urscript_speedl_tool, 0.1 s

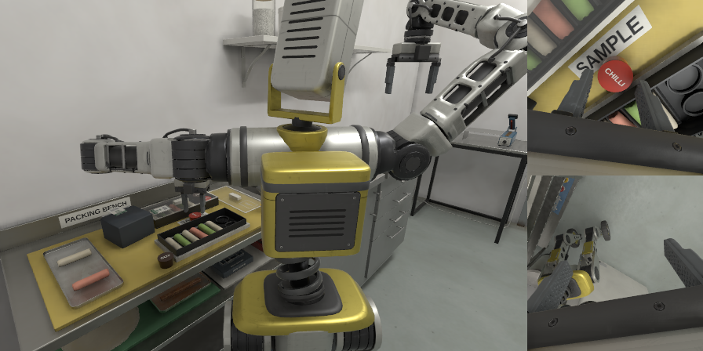R 417 55 860, 0 100 0, 100 0 6, 110. L -250 474 932, -1 100 0, 99 1 -12, 51. Base. Camera 537, 0 35 94, 100 0 0

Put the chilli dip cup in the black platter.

speedl(in_tool([0.000, 0.000, 0.000, 0.00, 0.00, 0.00]), a=5) # right
rq_move(0) # right
speedl(in_tool([0.000, 0.000, 0.055, 0.00, 0.00, 0.00]), a=5) # left
rq_move(137) # left
set_base([0.000, 0.000, 0.00])
